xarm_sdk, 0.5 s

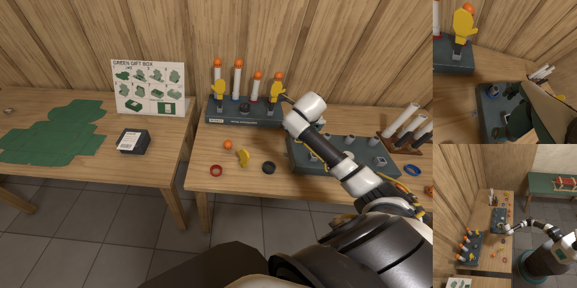R 401 -580 189, 1 -2 -100, 29 -96 2, 71, tips 15 4 124, 24 90 126, 6 89 125, -10 40 66, -22 39 60. Base. Head -25 48. Camera 64 -39 721, 60 -28 -75, -42 -91 0
arm.set_servo_cartesian([400.8, -580.3, 189.5, 178.9, -0.5, 16.9])
arm.set_gripper_position(625)
arm.move_thumb(14.9, 3.9, 124.4)
arm.move_index(23.8, 89.5, 125.6)
arm.move_middle(6.5, 89.4, 125.1)
arm.move_ring(-10.1, 40.2, 65.8)
arm.move_little(-21.6, 38.8, 59.9)
base.move(0.0, 0.0, 0.0)
head.move(-24.9, 48.1)

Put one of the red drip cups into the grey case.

arm.set_servo_cartesian([446.8, -487.2, 175.7, 179.5, -0.6, 39.8])
arm.set_gripper_position(626)
arm.move_thumb(15.0, 4.0, 124.5)
arm.move_index(23.8, 90.4, 125.5)
arm.move_middle(6.5, 89.3, 125.1)
arm.move_ring(-10.1, 40.3, 65.9)
arm.move_little(-21.4, 38.7, 59.9)
